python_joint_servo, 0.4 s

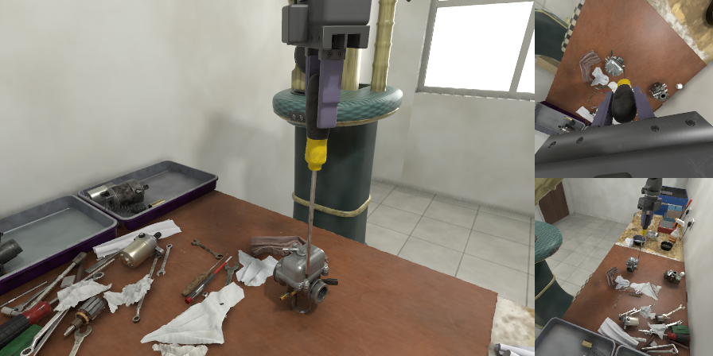R joints -19 49 28 60 -22 77 -96, 588 316 352, 0 -2 -100, 65 76 -1, 33. Torso joints 724. Camera 924 500 437, -71 -57 -41, -61 79 -3
arm.servo_j([-0.328, 0.849, 0.481, 1.040, -0.384, 1.340, -1.677])
arm.gripper.move(0.033)
torso.move(0.724)

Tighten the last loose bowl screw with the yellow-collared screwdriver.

arm.servo_j([-0.236, 0.873, 0.673, 1.070, -0.524, 1.362, -2.516])
arm.gripper.move(0.023)
